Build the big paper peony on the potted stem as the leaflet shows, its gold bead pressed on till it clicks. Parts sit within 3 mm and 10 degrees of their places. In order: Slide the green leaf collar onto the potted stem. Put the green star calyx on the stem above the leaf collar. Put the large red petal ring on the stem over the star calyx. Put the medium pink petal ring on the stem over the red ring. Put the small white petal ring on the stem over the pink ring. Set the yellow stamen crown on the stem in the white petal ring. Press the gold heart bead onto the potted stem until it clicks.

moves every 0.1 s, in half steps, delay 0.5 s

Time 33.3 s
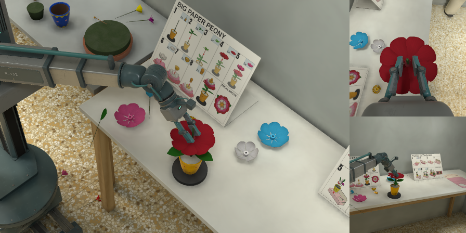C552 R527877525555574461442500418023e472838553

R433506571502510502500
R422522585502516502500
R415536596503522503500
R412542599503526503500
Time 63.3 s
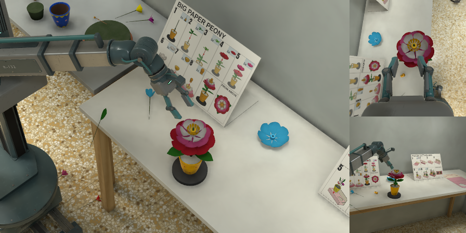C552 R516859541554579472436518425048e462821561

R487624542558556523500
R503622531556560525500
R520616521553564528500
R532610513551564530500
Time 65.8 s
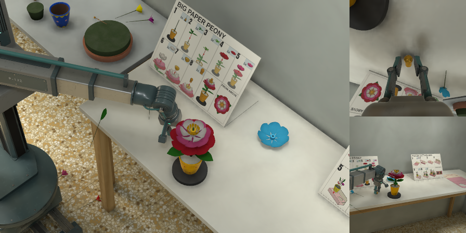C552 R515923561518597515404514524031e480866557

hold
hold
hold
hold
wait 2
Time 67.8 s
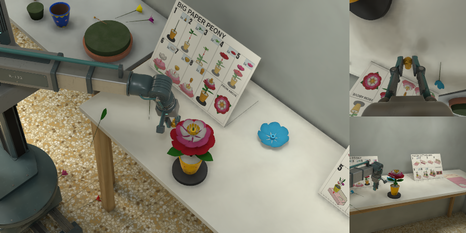C552 R511910566524597508404522517022e473856565

R484368509432462456500
R485358505434466457500
R484354497437470459500
R489362477444480465500
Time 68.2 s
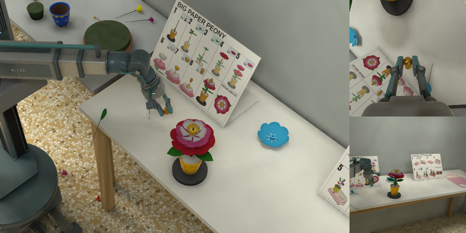C552 R505896569545588483411543486022e454848580

R494376452452488469500
R508396420454496475500
R520416394453502481500
R538434375449504489500
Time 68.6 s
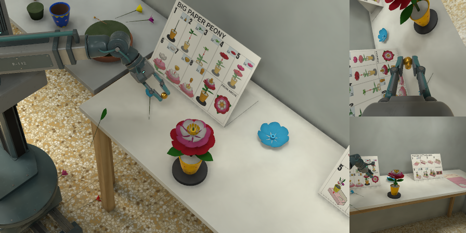C552 R502874570569564466429551452022e438841589

R552452368444506494500
R566472369442504501500
R577490376441502507500
R586512392446498513500
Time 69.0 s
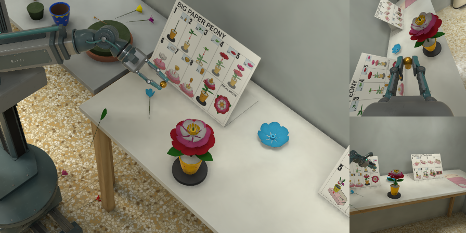C552 R502856560579543456439545435022e433837585

R586532409454498514500
R572546434468498515500
R553546456479498512500
R530534478490498508500
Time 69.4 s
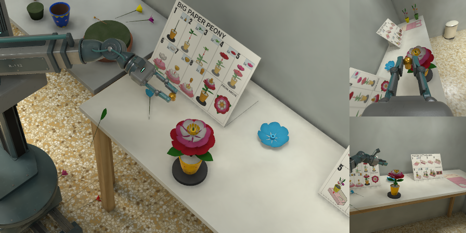C552 R512849540578526443438524425022e443839574

hold
hold
hold
hold
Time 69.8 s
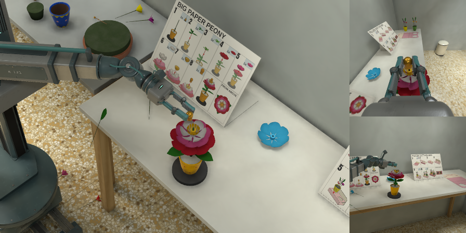C552 R524855527577519440438503421022e455847566

R500510500
R500518500
R500522500
R500520500
R500518500
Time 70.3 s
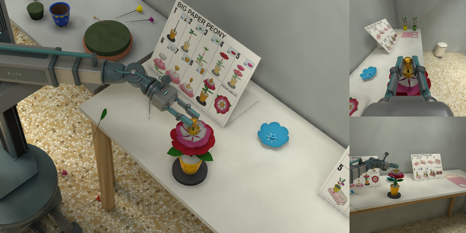C552 R526857526578519440439500421022e457849565

R500518500
R500518500
R500516500
R500512500
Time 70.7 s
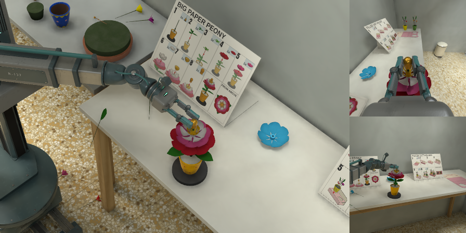C552 R526860526578519440439500421022e457851565

hold
hold
hold
R500510498
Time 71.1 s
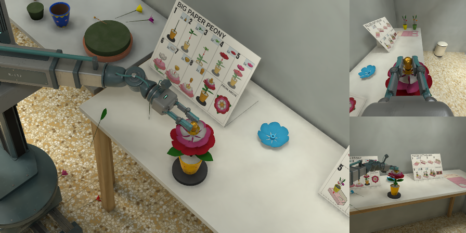C552 R526863526578519440439500421022e457853565

R500514498
R500518498
R500522498
R500524498
R500524498
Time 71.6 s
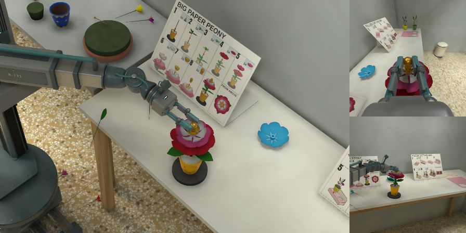C552 R526863526578518440439500421022e457854565

hold
hold
hold
hold
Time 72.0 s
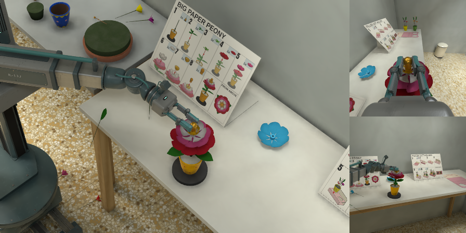C552 R526863526578516440439500421022e457855565

R500514498
R500508498
R500504498
R500500498
R500498498
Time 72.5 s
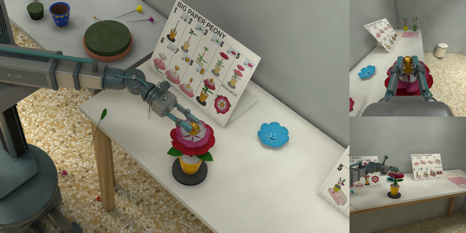C552 R526864526578516440439500421022e457855565

R500496500
hold
hold
R500496500500500500514
